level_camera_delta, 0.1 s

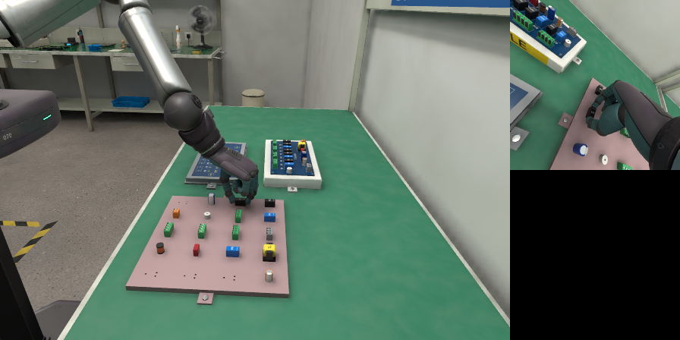R -26 404 660, 0 100 0, 100 0 -6, 10, tips 15 29 124, 16 64 125, 7 44 71, -10 40 63, -21 39 57. Base. Camera 422, 1 45 89, 100 -2 0

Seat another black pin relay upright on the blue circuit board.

R500501500500500500490t501510497i501491498m500500497r500500497l501500498 B500500500
